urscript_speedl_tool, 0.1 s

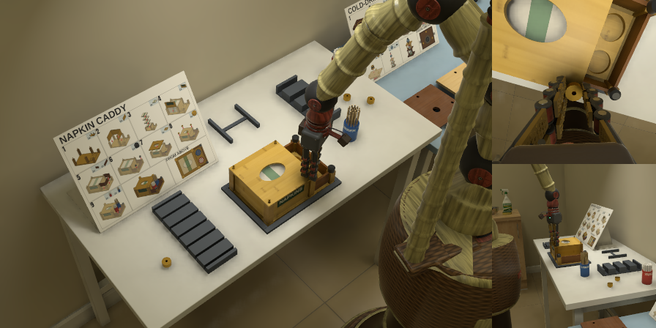R 187 1324 1149, 0 100 1, 51 -1 86, 23. Base. Camera 1447, 0 75 66, 100 0 0

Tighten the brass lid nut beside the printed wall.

speedl(in_tool([0.000, 0.000, 0.000, -0.01, 0.00, 1.90]), a=5)
rq_move(230)
set_base([0.000, 0.000, 0.00])
